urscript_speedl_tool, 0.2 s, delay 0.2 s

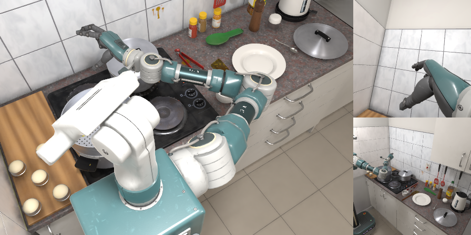R -285 711 759, -86 47 18, -29 -76 58, 96, tips 15 -12 123, 24 106 124, 6 106 125, -10 40 66, -21 39 60. Base. Camera 1084, 0 82 57, 100 1 0

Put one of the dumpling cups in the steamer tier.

speedl(in_tool([0.101, -0.068, 0.289, 0.50, -0.04, 0.65]), a=5)
rq_move(0)
set_thumb([0.000, 0.000, 0.000])
set_index([0.000, 0.000, 0.000])
set_middle([0.000, 0.000, 0.000])
set_ring([0.000, 0.000, 0.000])
set_little([0.000, 0.000, 0.000])
set_base([0.000, 0.000, 0.00])
